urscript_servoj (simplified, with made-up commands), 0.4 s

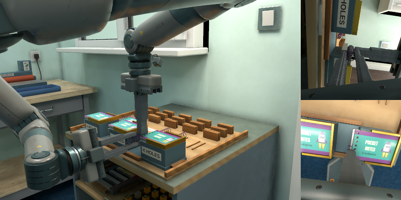R joints 100 6 -110 98 -82 70 -91, 536 66 96, -1 0 -100, 0 -100 0, 0. L joints 40 25 -106 128 -58 -108 -166, 495 65 75, 100 -1 -1, 1 28 96, 19. Torso joints 710. Base. Camera 42 -500 360, 67 71 -23, 72 -69 -3
right: servoj([1.7449, 0.1014, -1.9259, 1.7086, -1.4336, 1.2135, -1.5909])
right: rq_move(255)
left: servoj([0.7042, 0.4403, -1.8484, 2.2287, -1.0142, -1.8783, -2.8966])
left: rq_move(216)
set_torso([0.710])
set_base([0.000, 0.000, 0.0000])

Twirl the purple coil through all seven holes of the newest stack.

right: servoj([1.7418, 0.1007, -1.9283, 1.7075, -1.4368, 1.2114, -1.5908])
left: servoj([0.6957, 0.4428, -1.8368, 2.2297, -1.0168, -1.8688, -2.8476])
left: rq_move(197)
set_base([0.000, 0.000, 0.0003])
